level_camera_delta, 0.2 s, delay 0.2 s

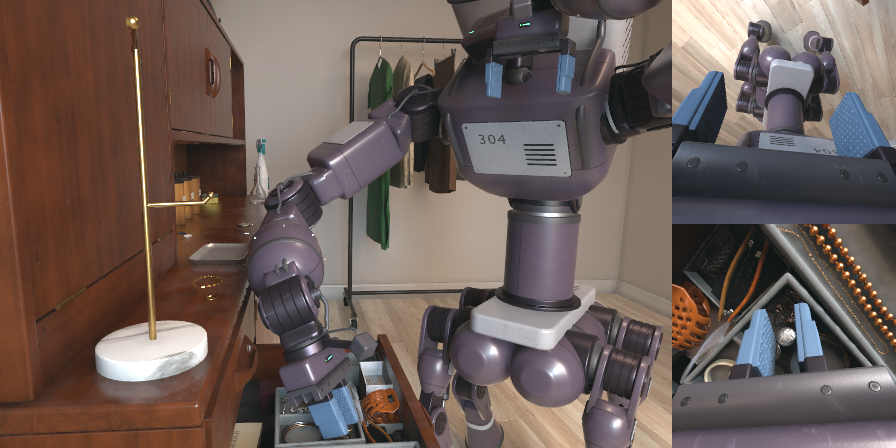R 6 372 592, 40 89 -21, -47 1 -88, 21. L 295 -94 746, 0 100 0, -76 0 65, 94. Camera 449, 0 16 99, 100 -1 0

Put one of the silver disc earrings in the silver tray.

R500503500500500500496 L500500500
